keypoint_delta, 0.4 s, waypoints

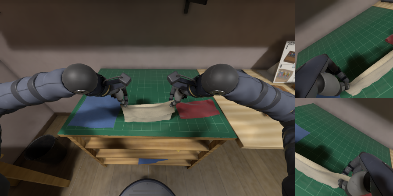R 104 335 301, -23 97 -5, -6 3 100, 0, tips 16 41 123, 17 56 124, 7 45 62, -10 43 56, -22 42 51. L -94 337 306, 20 98 -4, -12 -2 -99, 0, tips 12 -39 125, 17 -50 125, 6 -45 63, -10 -43 56, -22 -41 51. Base. Head 0 45. Camera 1305, 0 71 71, 100 0 0

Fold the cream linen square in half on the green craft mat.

R500508508t500505499i501495499m500499501r499500500l500500500 L500506509500500498500500498t505474490i504520491m500500500r499500500l501501501 B500500501 E501500
